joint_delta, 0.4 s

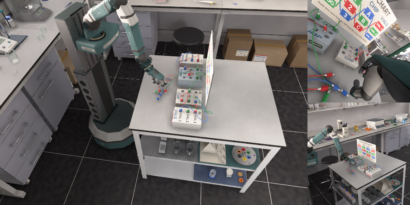R joints 10 47 120 -29 -3, 568 -76 119, 7 -4 -100, 99 -14 7, 13, tips 17 27 106, 17 66 107, 6 44 74. Torso joints 822. Base. Camera 1007 -1030 1173, -30 58 -76, 91 41 -5

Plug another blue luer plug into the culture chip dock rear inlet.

R521569462502398502t500499501i500501500m500500501 B500500500
